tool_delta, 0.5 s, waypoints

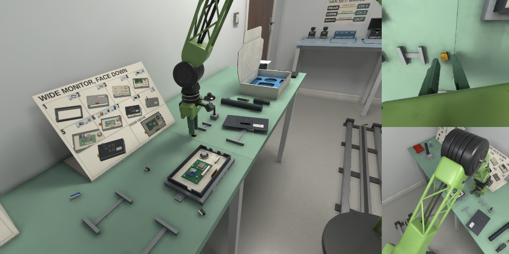R -22 426 656, -1 100 0, -36 0 -93, 26. Base. Camera 1246, -4 52 85, 100 8 0

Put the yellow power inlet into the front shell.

R502500519500501500483 B500500500
